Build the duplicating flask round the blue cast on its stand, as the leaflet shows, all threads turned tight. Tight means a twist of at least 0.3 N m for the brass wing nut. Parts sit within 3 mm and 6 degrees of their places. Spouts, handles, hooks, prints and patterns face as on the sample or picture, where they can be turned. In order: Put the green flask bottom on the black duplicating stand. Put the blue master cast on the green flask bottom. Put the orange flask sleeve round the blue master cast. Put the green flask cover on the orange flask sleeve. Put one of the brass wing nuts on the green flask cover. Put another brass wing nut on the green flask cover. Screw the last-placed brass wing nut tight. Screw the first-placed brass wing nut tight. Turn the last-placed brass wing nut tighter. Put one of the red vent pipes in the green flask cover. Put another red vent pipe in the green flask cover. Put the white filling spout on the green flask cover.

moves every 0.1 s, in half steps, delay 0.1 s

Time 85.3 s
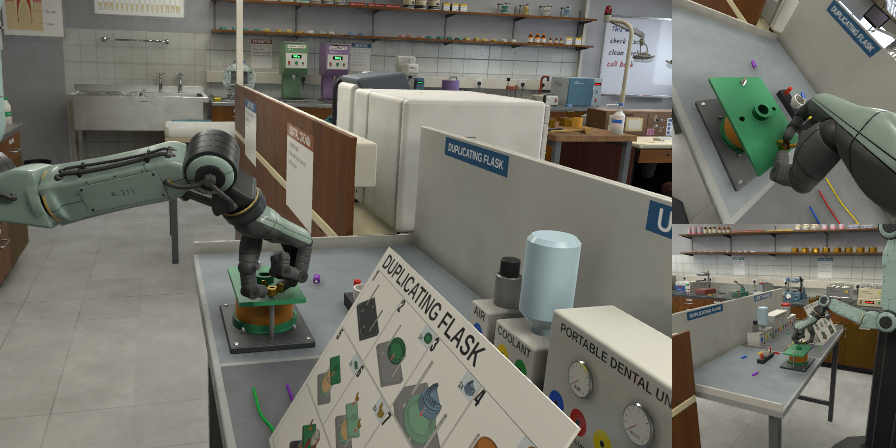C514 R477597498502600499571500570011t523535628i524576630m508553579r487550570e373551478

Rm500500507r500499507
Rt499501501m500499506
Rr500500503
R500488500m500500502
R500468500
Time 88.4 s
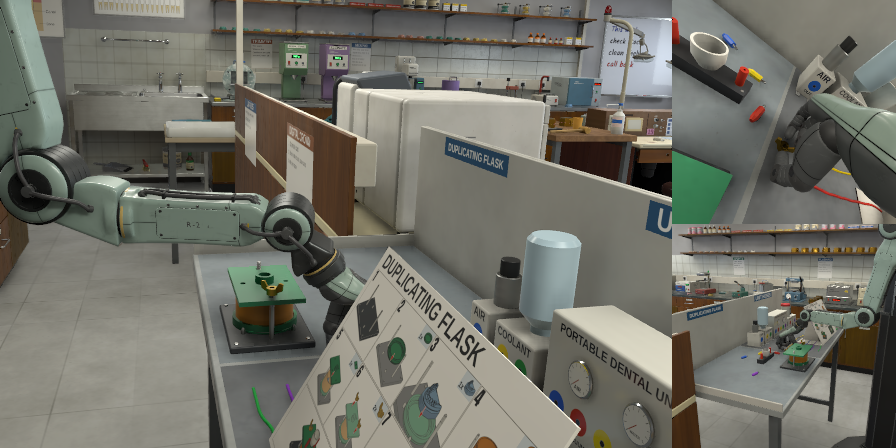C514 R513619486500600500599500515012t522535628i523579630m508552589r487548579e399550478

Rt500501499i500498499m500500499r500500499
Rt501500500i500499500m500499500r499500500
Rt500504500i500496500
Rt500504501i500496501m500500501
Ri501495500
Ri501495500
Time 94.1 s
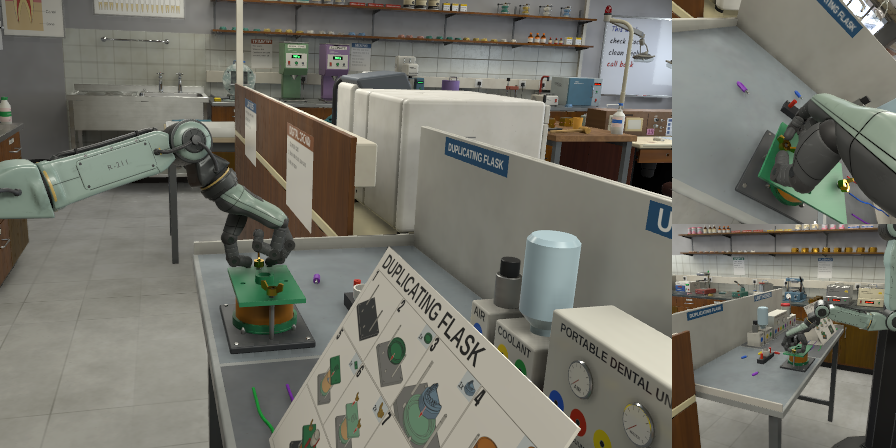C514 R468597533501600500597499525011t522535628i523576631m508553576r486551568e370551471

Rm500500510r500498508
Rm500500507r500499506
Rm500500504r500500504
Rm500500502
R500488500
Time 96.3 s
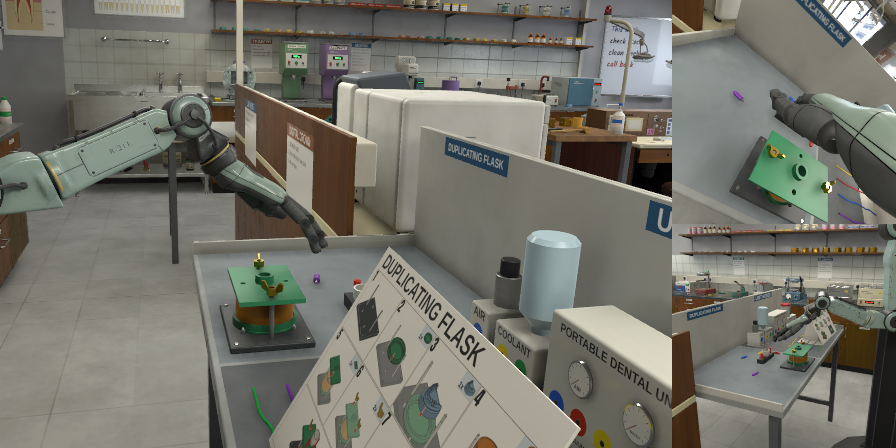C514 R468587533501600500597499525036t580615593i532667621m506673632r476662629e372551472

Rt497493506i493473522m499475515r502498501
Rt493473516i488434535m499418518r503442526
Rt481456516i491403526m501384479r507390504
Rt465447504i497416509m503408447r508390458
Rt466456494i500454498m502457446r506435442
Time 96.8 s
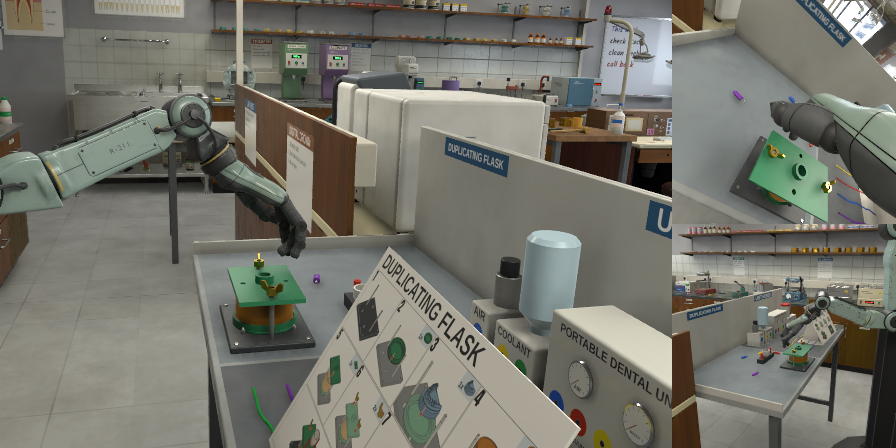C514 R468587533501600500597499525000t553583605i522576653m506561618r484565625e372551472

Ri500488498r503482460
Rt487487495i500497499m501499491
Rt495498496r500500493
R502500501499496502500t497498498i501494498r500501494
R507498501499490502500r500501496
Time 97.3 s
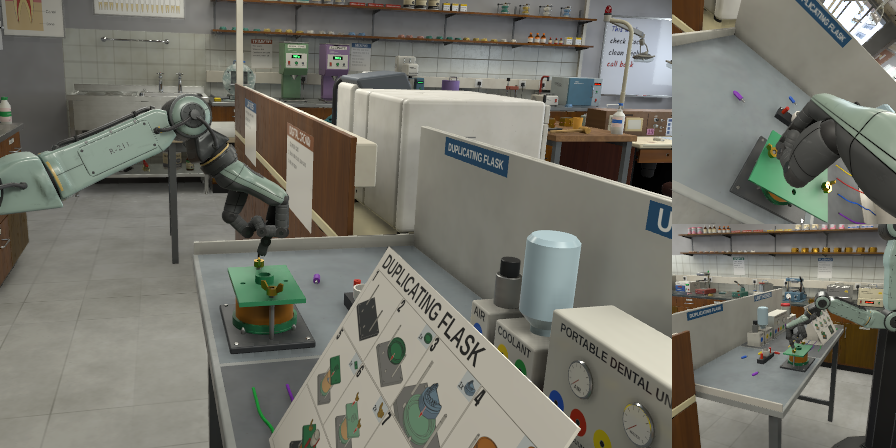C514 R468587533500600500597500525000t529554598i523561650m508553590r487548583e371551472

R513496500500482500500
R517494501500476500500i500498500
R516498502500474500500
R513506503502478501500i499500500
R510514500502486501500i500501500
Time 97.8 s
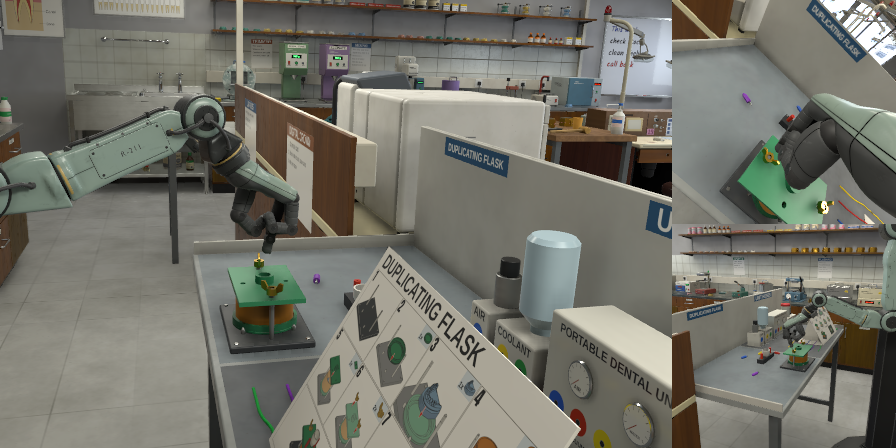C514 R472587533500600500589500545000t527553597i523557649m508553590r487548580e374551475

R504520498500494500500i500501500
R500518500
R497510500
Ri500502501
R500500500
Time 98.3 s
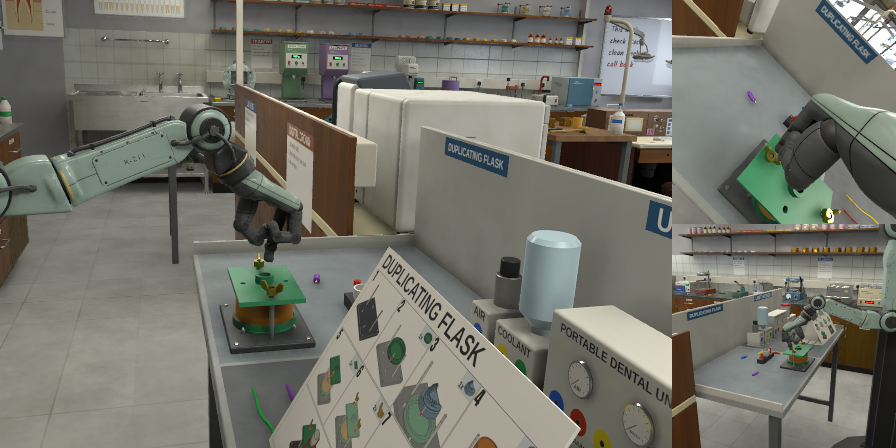C514 R472590533500600500588500547000t527552597i523557649m508553590r487548580e374551475

hold
Ri499500500
R500500497
R500500484
R495500471
R484500469
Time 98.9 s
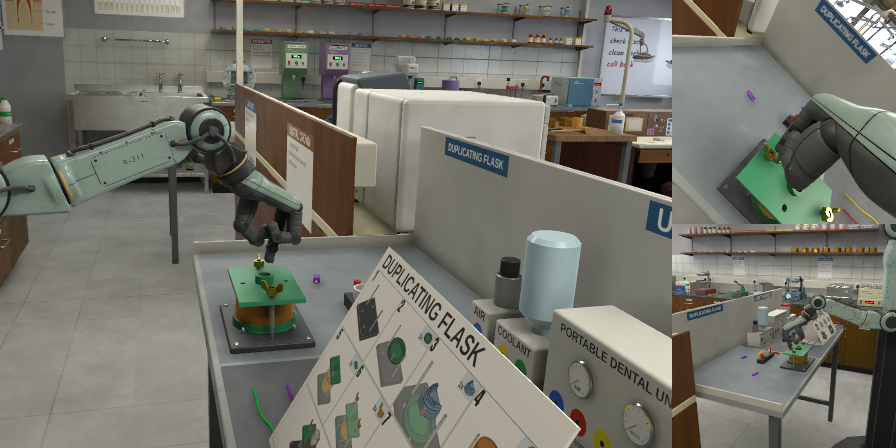C514 R472590532500600500588500547000t527553597i523558649m508553590r487548580e373551475

R475498477
R466500491
R462502506i500498499
R465502521
R477500533i501497499
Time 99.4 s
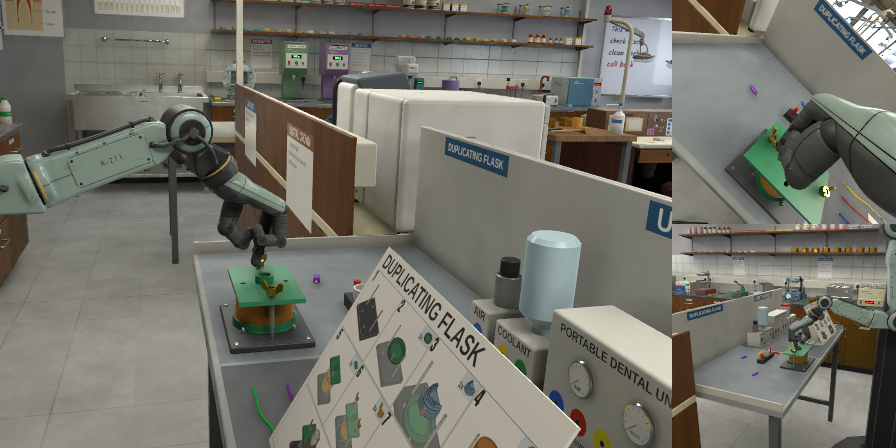C514 R464590528500600500588500547000t527553597i523559649m508553590r487548580e365550470

R490500538i500500501
R504500539i500501501
R521502532i500499500
R533500523
R537500509i500501500
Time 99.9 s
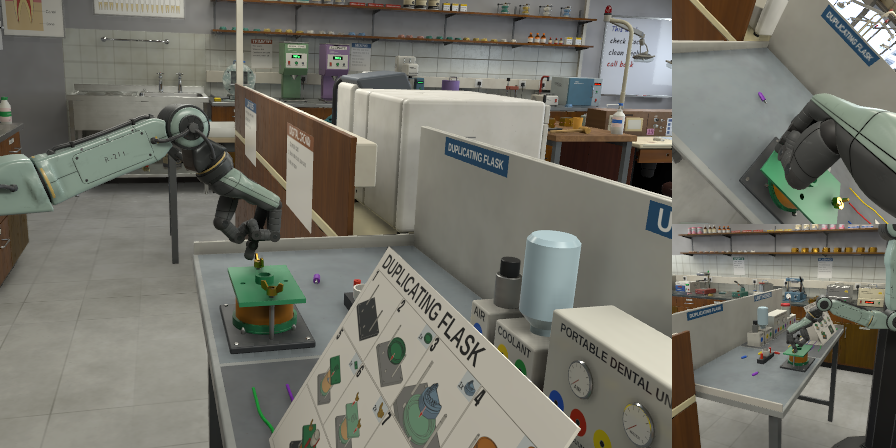C514 R464591536500600499588500547000t527553597i524556648m508553590r487548580e370551471

R539500493
R533500478
R523500467i499502501
R508500461
R494500459i499503501
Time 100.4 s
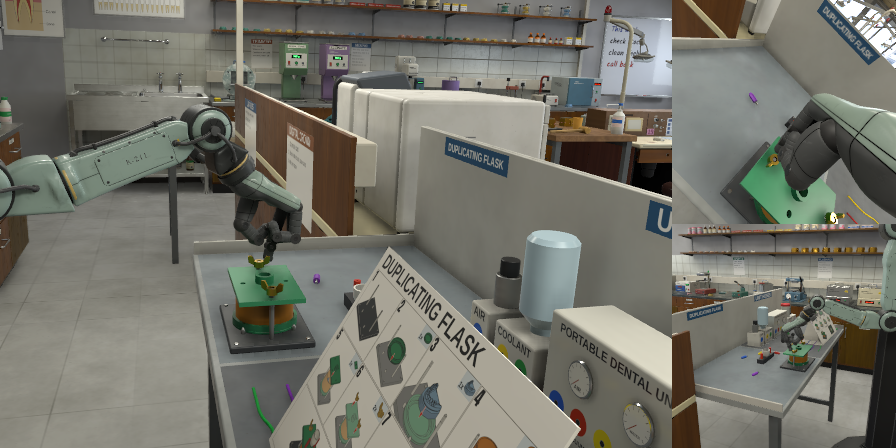C514 R473591533500600500588500547000t527552597i523556649m508553590r487548580e374551475

R481500467
R469500478
R462502493
R461502507i500498499
R467500522i500497499
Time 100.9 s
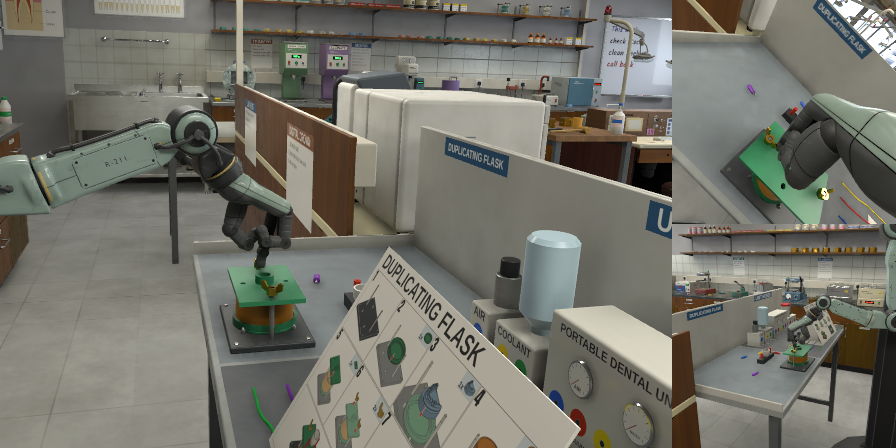C514 R467591527500600500588500547000t527553597i523560650m508553590r487548580e367551472

R478500534
R492500539
R504502539
R521502532
R533500523
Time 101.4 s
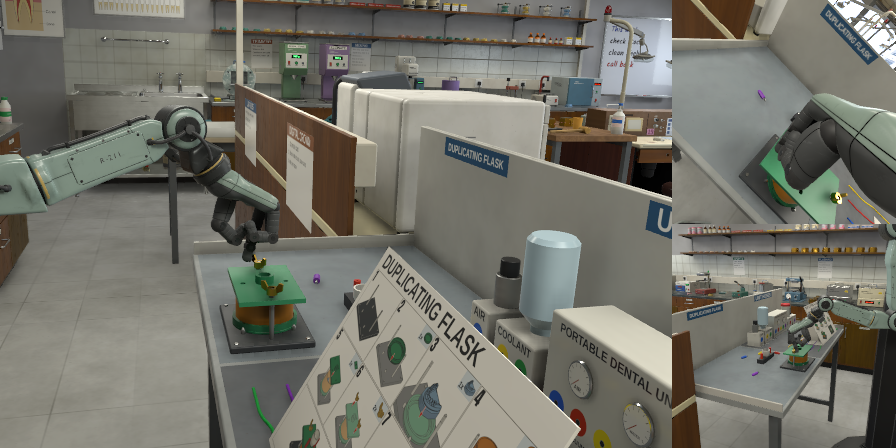C514 R463591535500600499588500547000t527553597i523556649m508553590r487548580e368551470

R536500506
R536500490
R526500483i499502501
R515500481
R507500488
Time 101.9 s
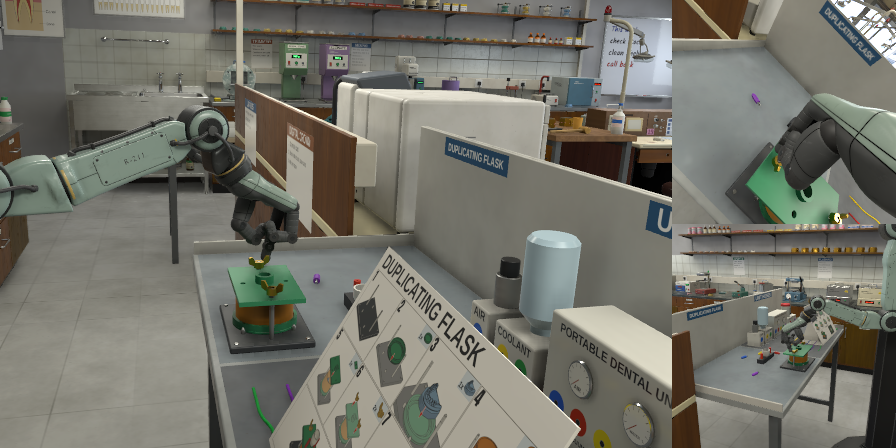C514 R471591535499600500588501547000t527553597i523556648m508553590r487548580e374551475

R502500494
Ri499502501
hold
R501500496i500501500
R502500484
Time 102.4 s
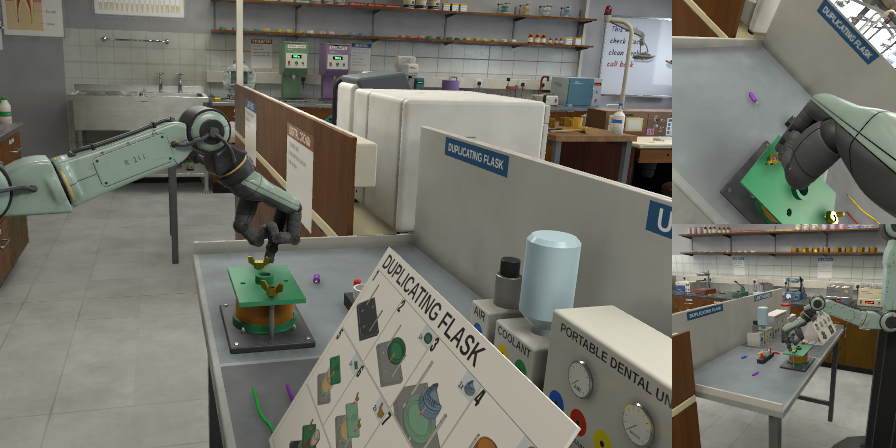C514 R472591534500600500588500547000t527553597i523558649m508553590r487548580e374551475

R504500470
R493500464i499502501
R479500468
R469500481
R463500496i500498499
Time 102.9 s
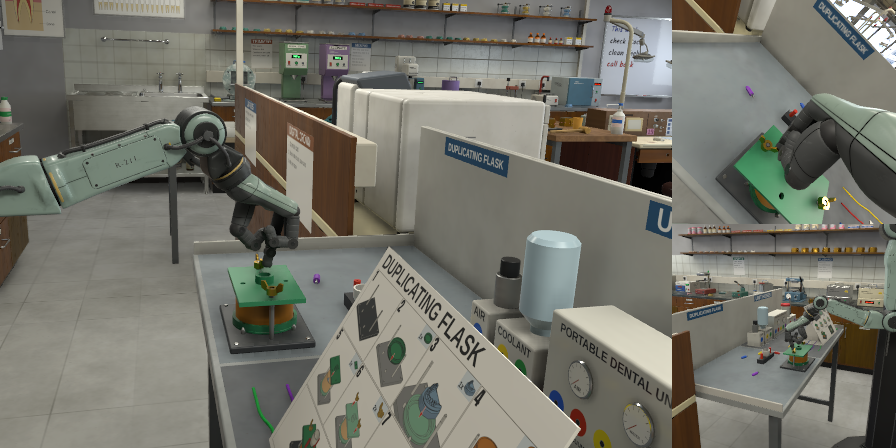C514 R470591527500600500588500547000t527553597i522561650m508553590r487548580e368551472

R463502511i500499500
R469502526i501494498
R480500535i501492498
R493500541i501493498
R510500539
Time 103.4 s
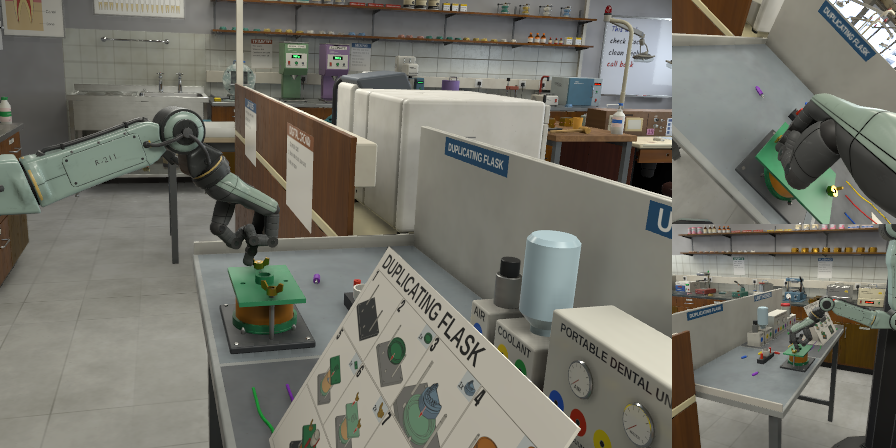C514 R462591532500600500588500547000t527553597i523556648m508553590r487548580e367550470

R524502531i500501500
R535500517
R539500503
R537500489
R530500475i499502501
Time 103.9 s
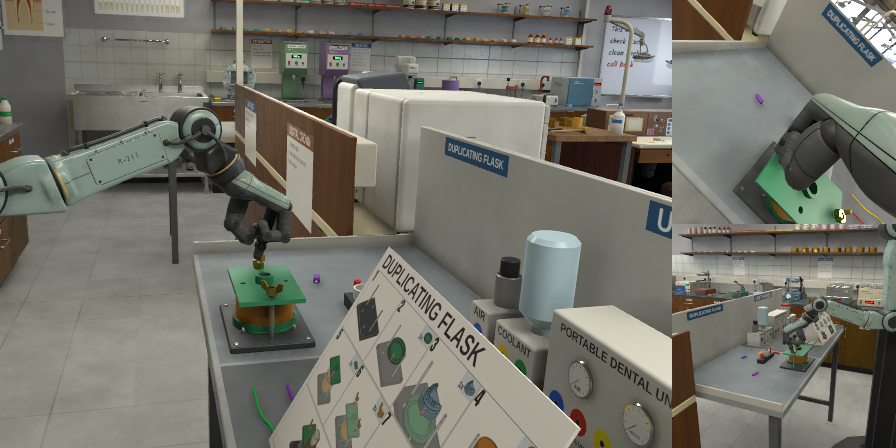C514 R469591538499600500588501547000t527552597i524555648m508553590r487548580e373551474

R519500464i499503501
R507500459
R489500463i499503501
R475500470
R465500483
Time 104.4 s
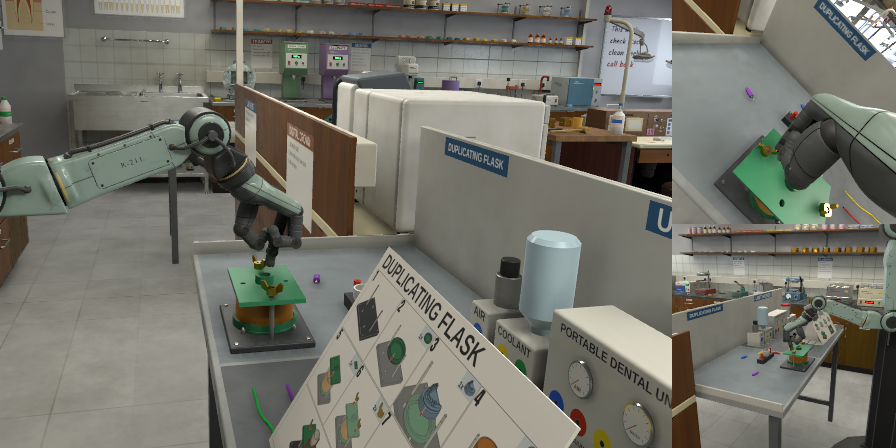C514 R471591528500600500588500547000t527553597i523560650m508553590r487548580e370551473

R461502497i500498499
R464502513
R472500526
R481500536i500499500
R493500541
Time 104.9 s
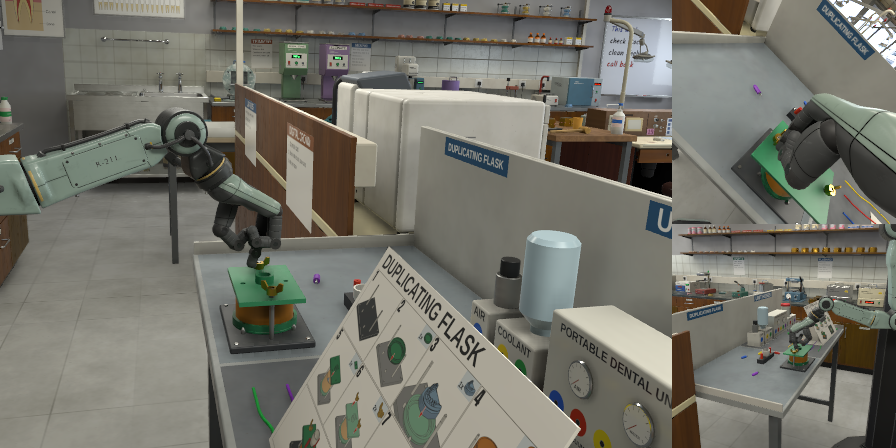C514 R463592530500600500588500547000t527553597i523560649m508553590r487548580e366550469

R510502539i500499500
R524502531i500497499
R536500516
R538500500
R529500490i500501500
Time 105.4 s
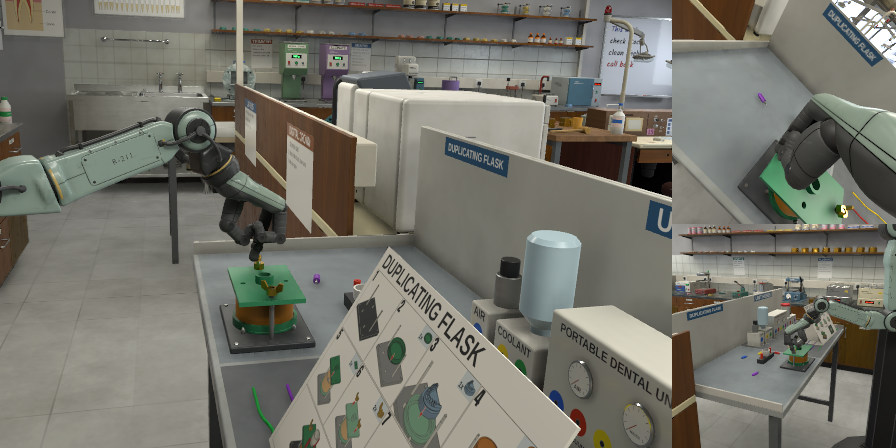C514 R467592538500600499588501547000t527553597i524555648m508553590r487548580e372551473

R520500485
R509498489i499502501
Ri499504501
R501500498i499503501
hold
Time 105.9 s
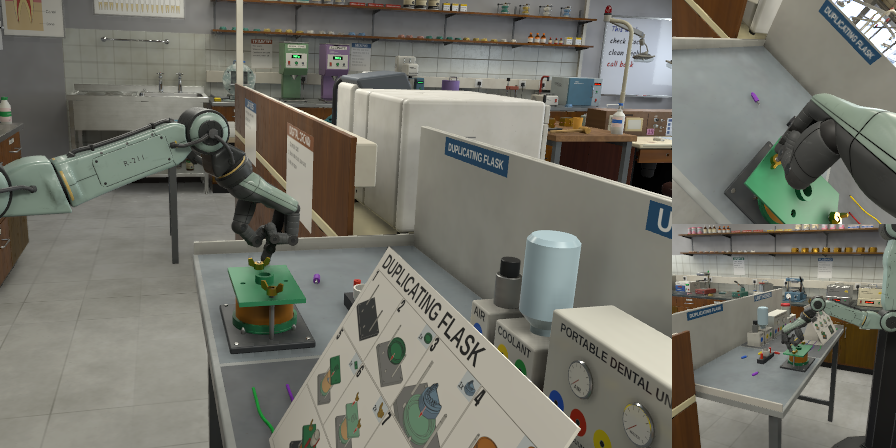C514 R471592536500600500588500547000t527553597i524555648m508553590r487548580e374551475

R502500497i499505502
R508500483i499504501
R511500470i499503501
R500500464
R486500466i499504501
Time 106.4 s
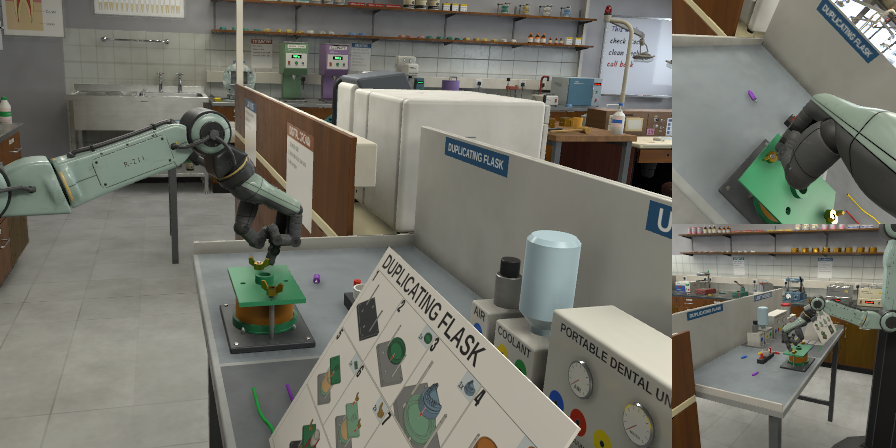C514 R473592532500600500588500547000t527553597i523559649m508553590r487548580e374551475

R480500477i499501500
R477500490i500499499
R486500499i501494498
Ri501493498
Ri501492498
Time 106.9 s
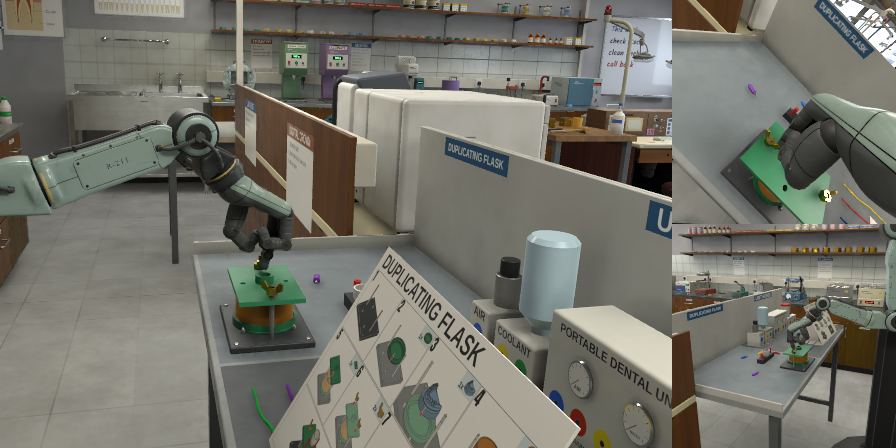C514 R469592527500600500588500547000t527553597i522564650m508553590r487548580e368551472

Ri501491497
Ri501491497
Ri502490496
R489500501i502491496
R475500503i502490496
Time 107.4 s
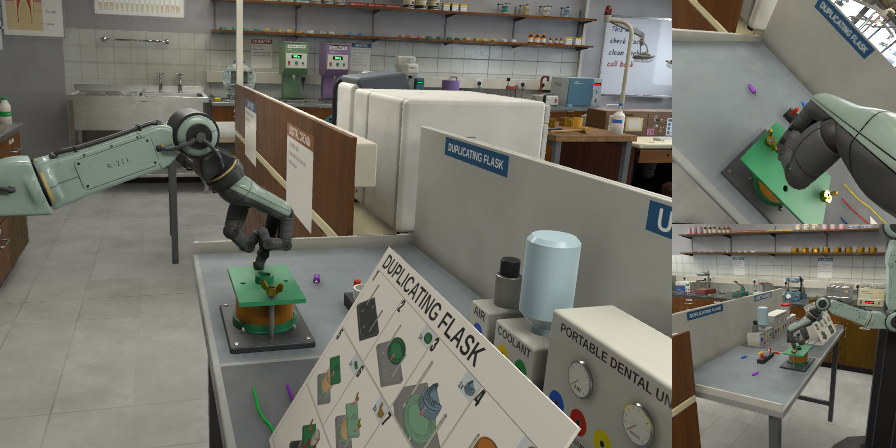C514 R469592527500600500588500547000t527553597i523556648m508553590r487548580e368551472

R468500511
R473498524
R485500529
R499500527
R506500518i499502501
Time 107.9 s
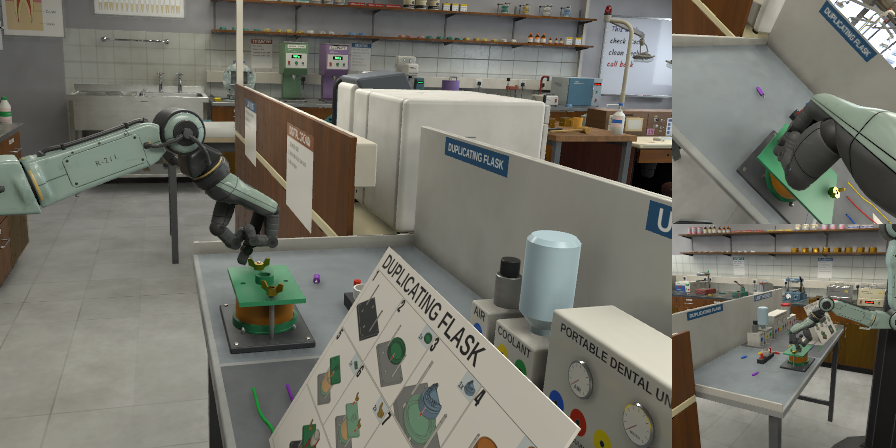C514 R462592532500600500588500547000t527552597i525550646m508553590r487548580e366550470

R505500507i499504502
Ri499505502
Ri499504501
Ri499504501
R505500507i499504501
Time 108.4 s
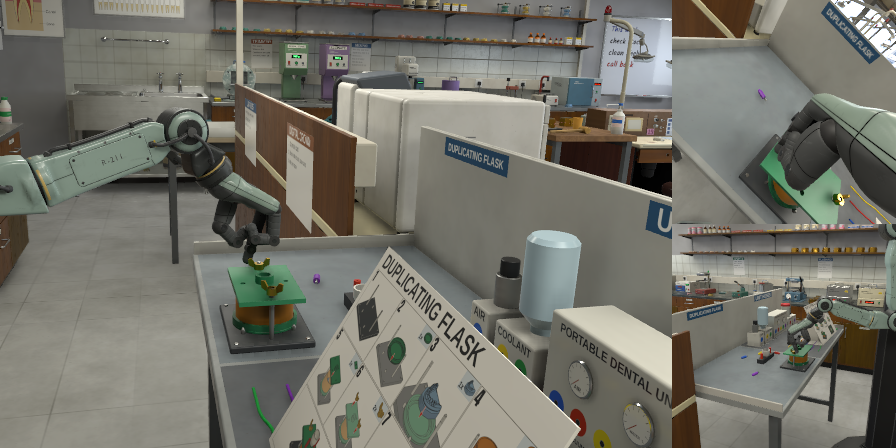C514 R463592534500600500588500547000t527552597i523556648m508553590r487548580e368551470

R513500518i499504501
R522500520
R528500512i500502501
R528500500
R522500492i500501500
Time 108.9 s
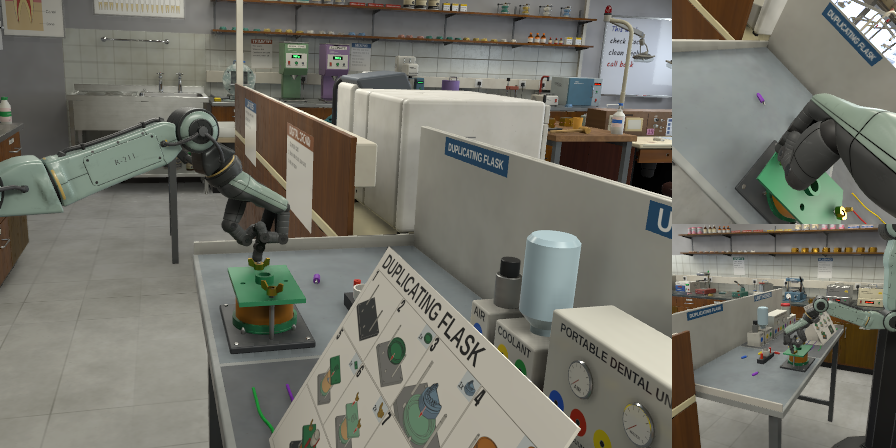C514 R467592537500600500588500547000t527552597i523557649m508553590r487548580e372551473

R513500490i500499500
hold
hold
hold
R501498498
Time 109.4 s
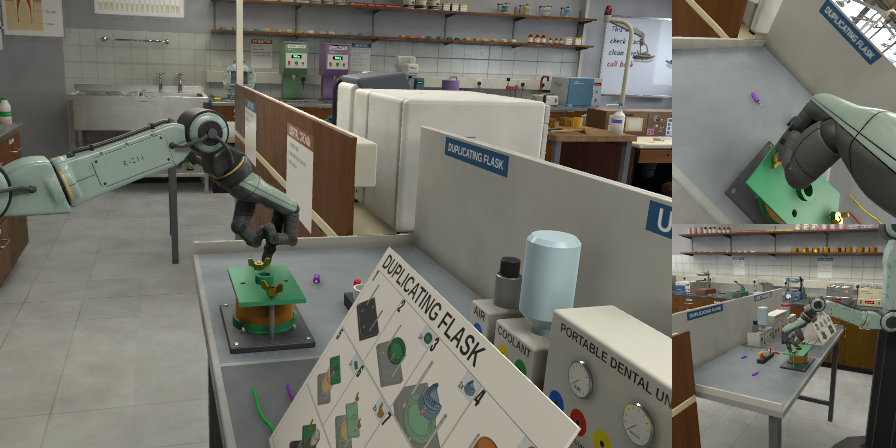C514 R471592536500600500588500547000t527553597i523558649m508553590r487548580e374551474

R509498489
R513500477
R508500468i500499500
R499500466
R490500474i500499500
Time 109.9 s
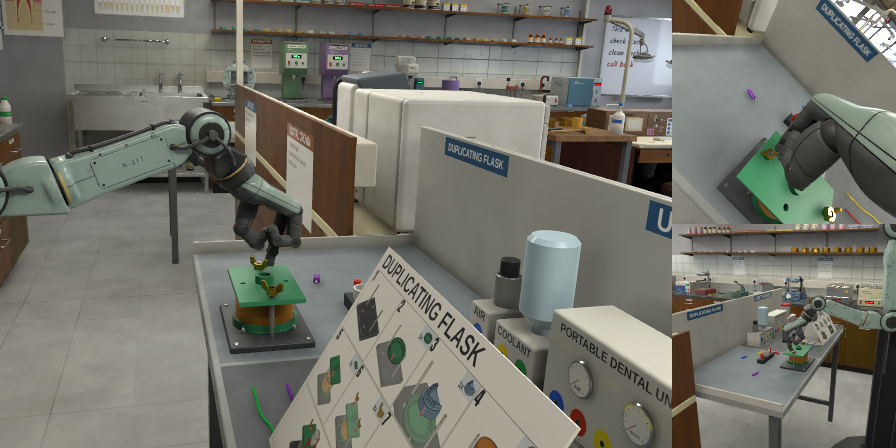C514 R472592530500600500588500547000t527553597i523558649m508553590r487548580e372551474

R484500485
R488500493
Ri500497499
hold
hold
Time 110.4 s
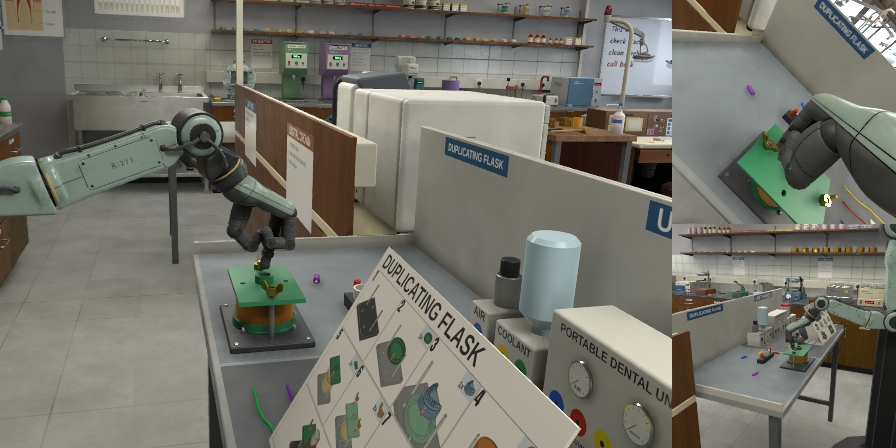C514 R470592528500600500588500547000t527553597i523560650m508553590r487548580e370551473

R488500496i501495498
R477500494
R471500498
R472500506i500497499
R479500514i500498500
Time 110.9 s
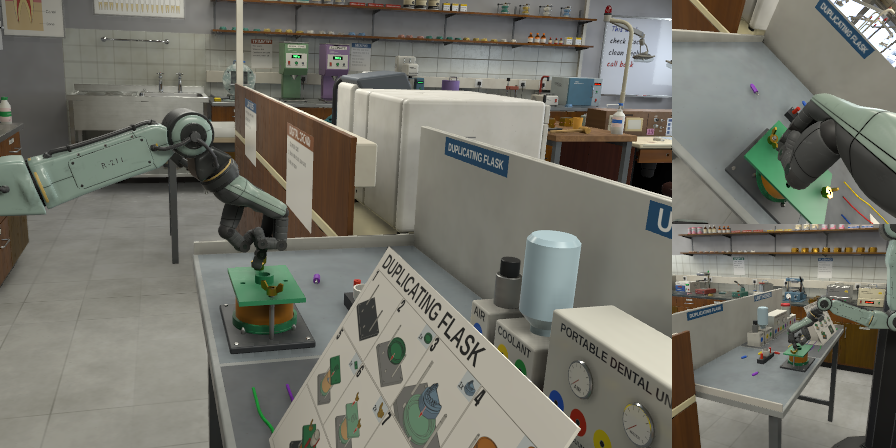C514 R466592527500600500588500547000t527553597i523560650m508553590r487548580e367550471

R485500516i500497499
R491502511i501493498
Ri501491497
Ri501494498
R498500503
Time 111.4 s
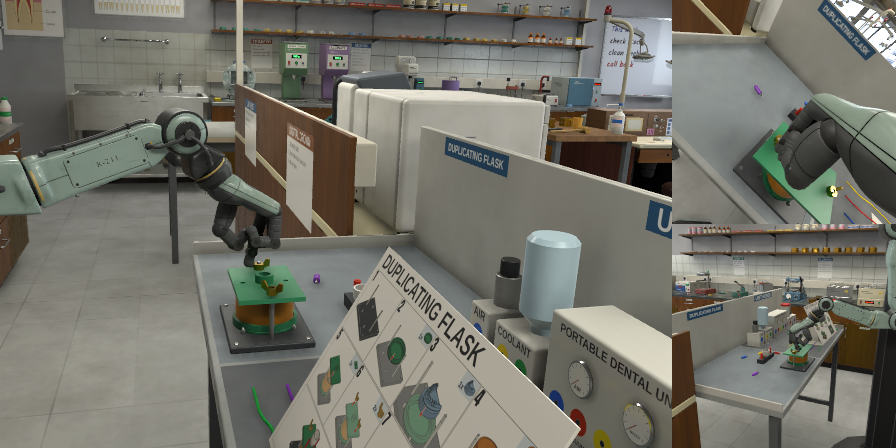C514 R464592529500600500588500547000t527553597i523556648m508553590r487548580e365550470

R498500506
R494500513i500497499
R494500523i500498499
R499500530
R506500531i500499500
